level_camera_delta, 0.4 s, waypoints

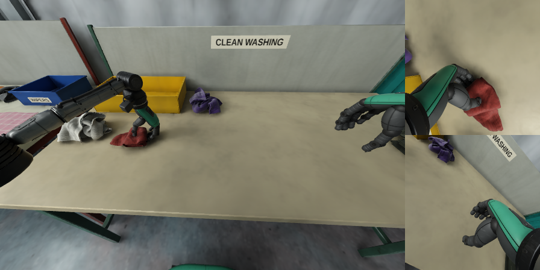R 376 234 245, -1 100 0, -5 0 100, 59, tips 15 10 124, 21 84 126, 4 84 126, -12 85 122, -28 87 109. L -252 382 407, -56 82 -10, -81 -57 -14, 38, tips 15 -18 125, 21 -70 126, 4 -71 125, -12 -72 122, -28 -70 109. Base. Head 3 32. Camera 1234, -1 68 73, 100 1 0

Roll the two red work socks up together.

R500500500500500500499t500500500i500500500m500500500r500500500 L495500499499500507484t500491500i500509500m500508500r500508500l500508500 B500500500
